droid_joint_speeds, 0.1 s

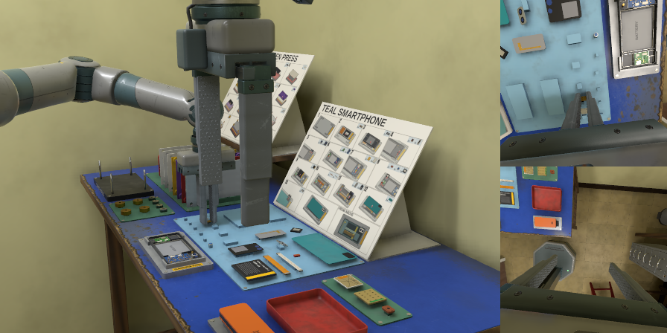R joints -11 124 34 127 -52 85 -131, 389 -348 1118, 0 0 -100, 0 -100 0, 128. L joints 93 60 -104 105 89 -79 -40, 570 383 822, 0 0 -100, -100 -8 0, 13. Torso joints 628. Base. Camera 219 -871 1285, 33 91 -25, 94 -35 -2

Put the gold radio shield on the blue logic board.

[0.00, 0.00, 0.00, -0.01, 0.01, 0.00, 0.00, 0.00, 0.10, -0.05, 0.06, 0.42, 0.04, -0.12, 0.47, 0.91, -0.002, 0.000, 0.000, 0.00]
